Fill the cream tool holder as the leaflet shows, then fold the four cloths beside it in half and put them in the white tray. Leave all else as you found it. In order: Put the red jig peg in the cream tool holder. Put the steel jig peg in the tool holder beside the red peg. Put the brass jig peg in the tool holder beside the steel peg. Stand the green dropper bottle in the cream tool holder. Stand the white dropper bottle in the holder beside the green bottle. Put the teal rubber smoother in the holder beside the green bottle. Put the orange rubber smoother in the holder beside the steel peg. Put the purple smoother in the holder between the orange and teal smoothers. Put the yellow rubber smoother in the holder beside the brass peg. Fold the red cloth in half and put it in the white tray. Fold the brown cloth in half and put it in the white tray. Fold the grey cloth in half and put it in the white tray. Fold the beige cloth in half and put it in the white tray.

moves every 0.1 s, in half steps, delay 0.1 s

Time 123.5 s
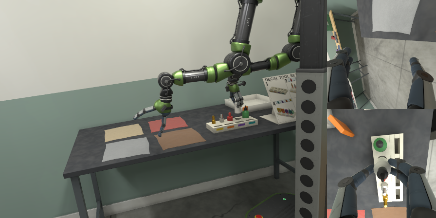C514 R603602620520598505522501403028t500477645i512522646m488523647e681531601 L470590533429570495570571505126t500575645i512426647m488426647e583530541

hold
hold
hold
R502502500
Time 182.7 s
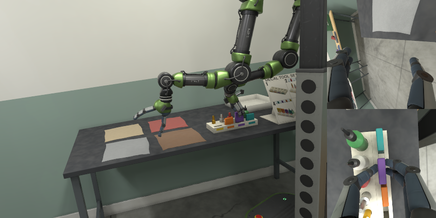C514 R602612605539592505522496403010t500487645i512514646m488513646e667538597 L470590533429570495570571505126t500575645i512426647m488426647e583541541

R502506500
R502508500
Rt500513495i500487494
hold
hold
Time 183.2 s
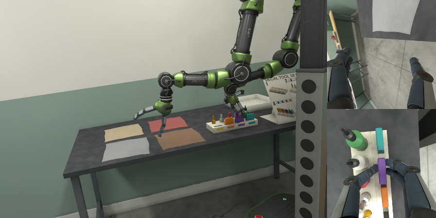C514 R602613605539592506522497402009t500487645i512514646m488513646e666538597 L470590533429570495570571505126t500575645i512426647m488426647e583541541

R502498500499498504500
R504490499501498506500
R505488493
R506490487
R508496479
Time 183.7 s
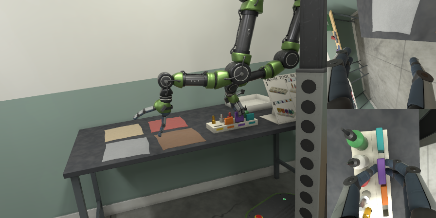C514 R602612605536593507523498403010t500487645i512514645m488513646e668539597 L470590533429570495570571505126t500575645i512426647m488426647e583541541

R508498477 L504498499
R507502483
R504504491
R503506496
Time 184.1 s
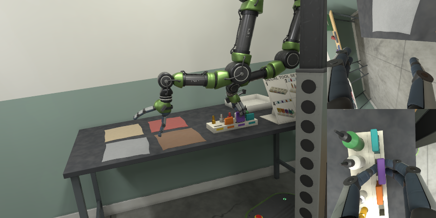C514 R603611602536593507523498403010t500486645i512514645m488513646e669539596 L470590533429570495570571505126t500575645i512426647m488426647e583541541

R500506498
R502504500
hold
hold
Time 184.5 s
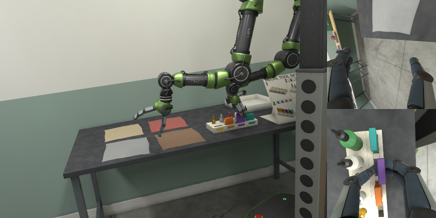C514 R602612601536593507523498403010t500487645i512514645m488513646e669539596 L470590533429570495570571505126t500575645i512426647m488426647e583541541

hold
Rt500510496i500491496m500490496
Rt500503499i500497499m500497499
Rt500499500i500501500m500501500
Rt500498500i500502500m500502500
Rt500497500i500503500m500503500
Rt500496500i500504500m500504500
Ri500503500
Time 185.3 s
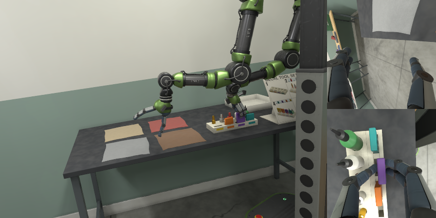C514 R602612601536593507523498403015t500484645i512516646m488516646e669539596 L470590533429570495570571505126t500575645i512426647m488426647e583541541

Rt500497500i500501500m500502500
Rt500498500m500501500
Ri500501501m500501500
Rt500499500
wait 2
R502498498499500504500
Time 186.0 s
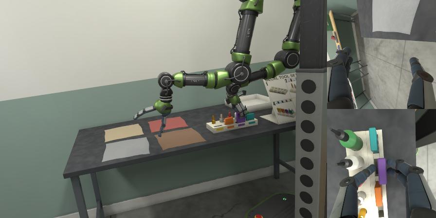C514 R602612601536593507523498403023t500479645i512520647m488519646e669539596 L470590533429570495570571505126t500575645i512426647m488426647e583541541

R502498498499500508500
R502498498497500514500
R502496500497500518500
R502498500496502520500
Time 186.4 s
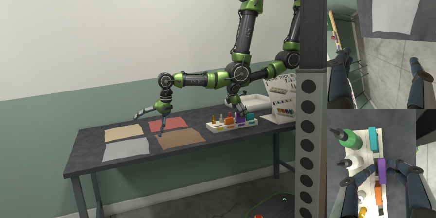C514 R602612601533594506523498403023t500479645i512520647m488520646e671539597 L470590533429570495570571505126t500575645i512426647m488426647e583541541

R502496500496502522500
R502498498498502522500
R502496498498502522500
R502498498496502520500
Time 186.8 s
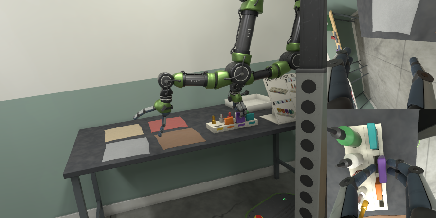C514 R602612601521598504522499402023t500479645i512520647m488520646e678541598 L470590533429570495570571505126t500575645i512426647m488426647e583541541

R502496500496500520500
R502498500497500516500
R502498500498500512500
hold
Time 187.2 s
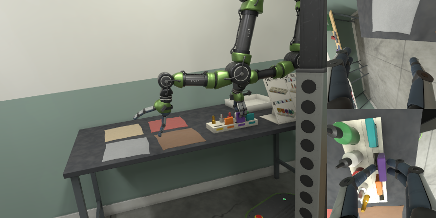C514 R602612601510600502522500402023t500479645i512520647m488520646e684542599 L470590533429570495570571505126t500575645i512426647m488426647e583541541

hold
hold
Rt500504500i500496500m500497500
Rt500505500i500495500m500496500
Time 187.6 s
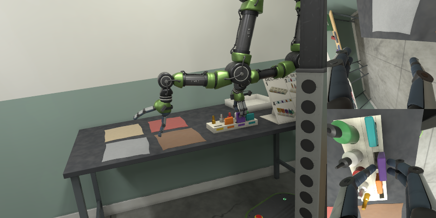C514 R601612601507600501522500402023t500479645i512520647m488519646e685542599 L470590533429570495570571505126t500575645i512426647m488426647e583541541

Rt500505500i500495500
Rt500505500i500495500m500496500
Rt500505500i500495500m500496500
Rt500500499i500499500
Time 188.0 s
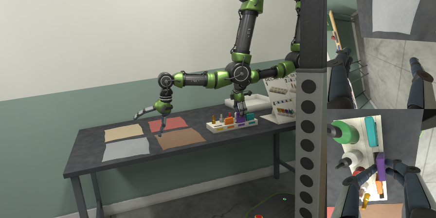C514 R601612601507600501522500402013t500485646i512515647m488516646e685542599 L470590533429570495570571505126t500575645i512426647m488426647e583541541

Rt500504498i500496498m500498499
Rt500510495i500492496m500494497
Rt500516493i500488495m500490496
Rt500516493i500488495m500489496
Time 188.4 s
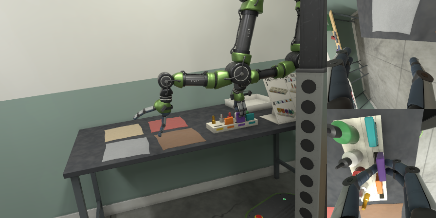C514 R601612601507600501522500402011t500486645i512514646m488514646e685542599 L470590533429570495570571505126t500575645i512426647m488426647e583541541

R502498498m500489496
Rt500514494
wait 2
R502496500
R502492502502502502500
R501492506
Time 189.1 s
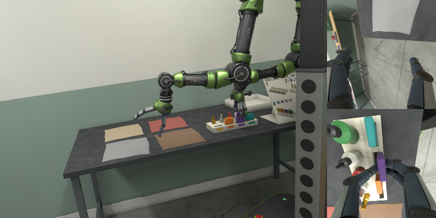C514 R601612601507600501522500402010t500487644i512514646m488514646e685542599 L470590533429570495570571505126t500575645i512426647m488426647e583541541

R500494510
R500496512
R499498514
R500498512
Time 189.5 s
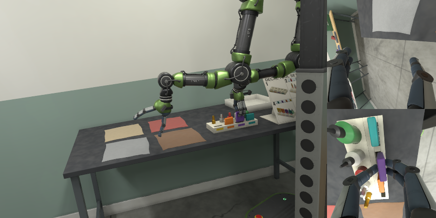C514 R601611603506600502521500402010t500487644i512514646m488514646e685543600 L470590533429570495570571505126t500575645i512426647m488426647e583541541

R500498510
R501498506
hold
hold
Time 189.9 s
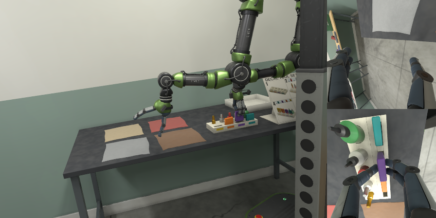C514 R601611605506600502521500402010t500487644i512514646m488514646e685542600 L470590533429570495570571505126t500575645i512426647m488426647e583541541

hold
R504498501498500502500
R504500503493502503500t500513495i500487495m500488495
R505500505491502502500
R503500505491502504500
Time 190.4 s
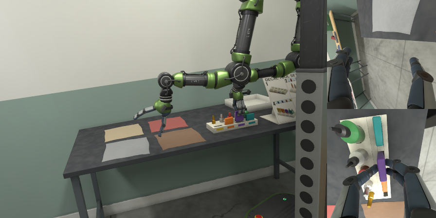C514 R601611605506600500520499402010t500487644i512514646m488514646e686543600 L470590533429570495570571505126t500575645i512426647m488426647e583541541

R504500503493502503500
hold
hold
R502498500
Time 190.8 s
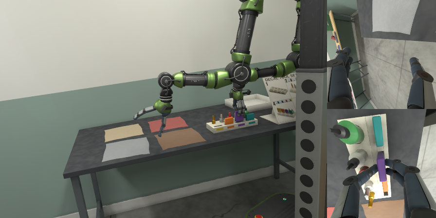C514 R601611606504600496519495402010t500487644i512514646m488514646e687543601 L470590533429570495570571505126t500575645i512426647m488426647e583541541

hold
hold
R503498496
R503500494
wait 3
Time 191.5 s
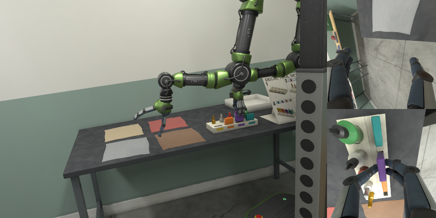C514 R601611605504600496519495402010t500487644i512514646m488514646e687543600 L470590533429570495570571505126t500575645i512426647m488426647e583541541

R502500498
R504502499
R504504499
R504508499
R502512498
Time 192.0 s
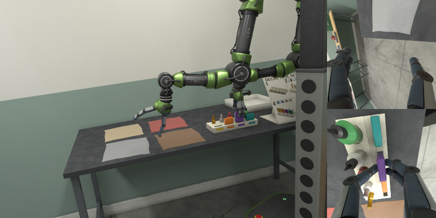C514 R601612605504600496519495402010t500487644i512514646m488514646e687543600 L470590533429570495570571505126t500575645i512426647m488426647e583541541

R502514498
R502516498
R502518498
R502518500
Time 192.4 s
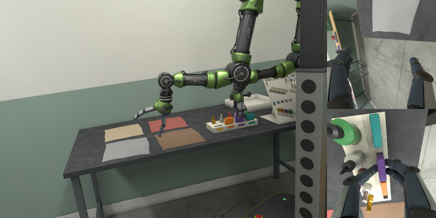C514 R601614605504600496519495402010t500487644i512514646m488514646e687543600 L470590533429570495570571505126t500575645i512426647m488426647e583541541

R502518500
R502514500
R502512498
hold
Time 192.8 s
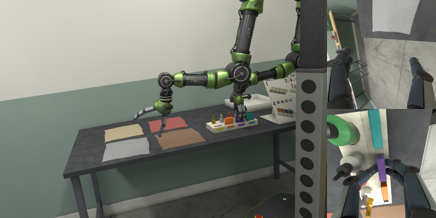C514 R601618605504600496519495402010t500487644i512514646m488514646e686543600 L470590533429570495570571505126t500575645i512426647m488426647e583541541

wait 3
R504500501t500510496i500490496m500491496
Rt500503499i500497499m500497499
Rt500499500i500501500m500501500
Rt500498500i500502500m500502500
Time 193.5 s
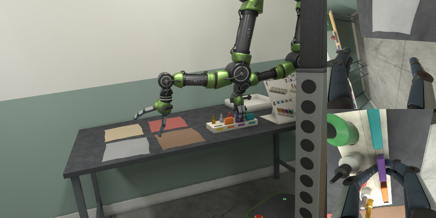C514 R601618605504600496519495402010t500486645i512514646m488514646e686543600 L470590533429570495570571505126t500575645i512426647m488426647e583541541

Rt500497500i500503500m500503500
Rt500497500i500503500m500503500
hold
Rt500498500i500503500
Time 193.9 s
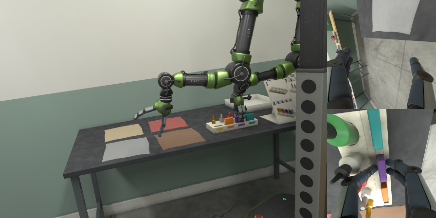C514 R601618605504600496519495402018t500482645i512518647m488518646e686543600 L470590533429570495570571505126t500575645i512426647m488426647e583541541

Rt500498500
Rt500498500m500501500
hold
Rt500498501
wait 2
R502478498
R502456498502498500500
R502430498504498501500
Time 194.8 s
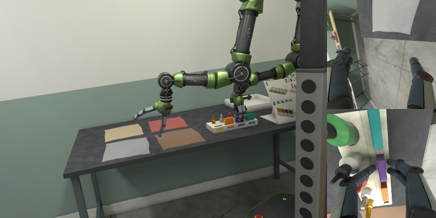C514 R601618605504600496519495402024t500478646i512520647m488519646e686543600 L470590533429570495570571505126t500575645i512426647m488426647e583541541

R502412500
R503398507506502501500
R505394519506506501500i500501500m500501501
R510408545506512501500
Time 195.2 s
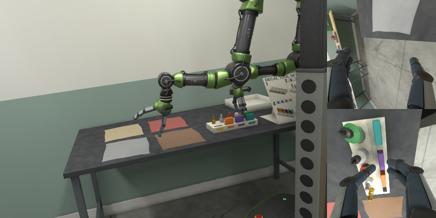C514 R601604605504600498520497402024t500478646i512520647m488520646e688543600 L470590533429570495570571505126t500575645i512426647m488426647e583541541

R513428574504520501500t500499500i500502500m500502500
R519452597502526500500i500501500
R520468610500530502500t500498500i500501500m500502500
R522476614500532502500i500501500
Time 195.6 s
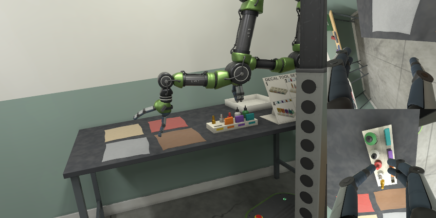C514 R603590616503600500510500400026t500478646i512521647m488521647e689543601 L470590533429570495570571505126t500575645i512426647m488426647e583541541

R522480614502532502500t500498500i500502500
R520480613502532500500m500501500
R522482614502532500500m500502500
R522482614502532500500i500501500
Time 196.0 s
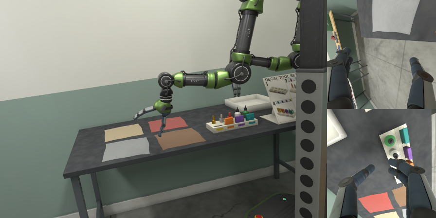C514 R606586636502600499491499400029t500476646i512523647m488522647e687543604 L470590533429570495570571505126t500575645i512426647m488426647e583541541

R522482614502532500500t500499500i500501500m500502500
R522480614502532502500i500501500
R521480616502532502500t500498500i500502500
R522480614502532502500m500501500
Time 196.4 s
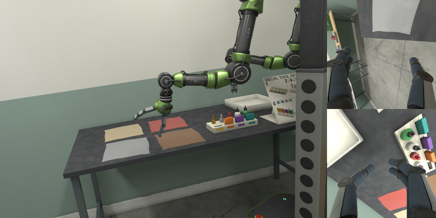C514 R609583656501600499472499404032t500475646i512524647m488524647e683542608 L470590533429570495570571505126t500575645i512426647m488426647e583541541

R524482614502532500500m500501500
R535484608502534500500
R552488601502536500500
R576494585502538500500
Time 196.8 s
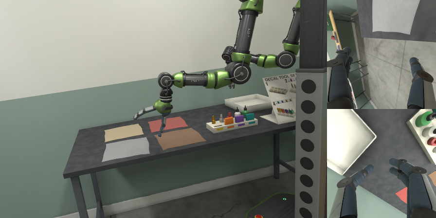C514 R613580676500600499453499412035t500473646i512525647m488525647e676540615 L470590533429570495570571505126t500575645i512426647m488426647e583541541

R593500568502536500500
R604506554502536500500
R609508547502536500500
R610506543500536498500
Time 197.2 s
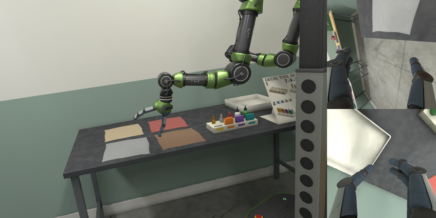C514 R627580689499600499435499424035t500473646i512525647m488526647e679540619 L470590533429570495570571505126t500575645i512426647m488426647e583541541

R612508543500536498500
R612508543500534498500
R612510543500534500500
R612508543500534500500
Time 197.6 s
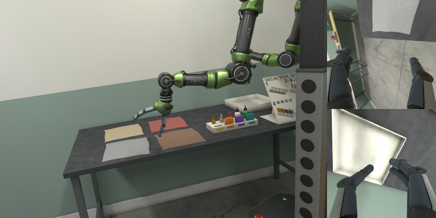C514 R646582697500600500420499440035t500473646i512525647m488526647e684541619 L470590533429570495570571505126t500575645i512426647m488426647e583541541

R612508541500534500500
R612508541500536498500
R610510541500536498500
R610510543500536498500
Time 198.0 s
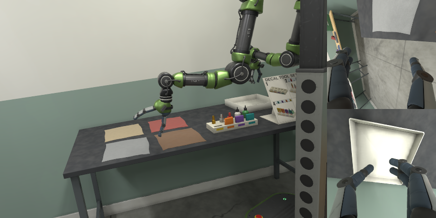C514 R665583704499600499409499458035t500473646i512525647m488526647e688541621 L470590533429570495570571505126t500575645i512426647m488426647e583541541

R610508543502534498500
R612508543502534498500
R612508541500534498500
R613512535500536500500
